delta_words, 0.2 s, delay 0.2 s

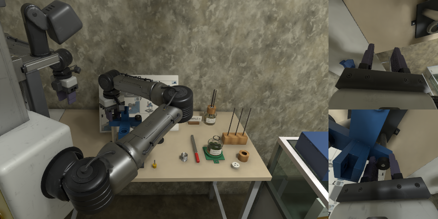R -195 577 867, 0 100 0, -74 0 -67, 29. L -388 504 875, 0 100 0, 90 0 -43, 42. Base. Camera 763, 3 52 85, 100 -6 0

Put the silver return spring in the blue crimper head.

R right 0 cw 46 close 29 L right 0 B500500500
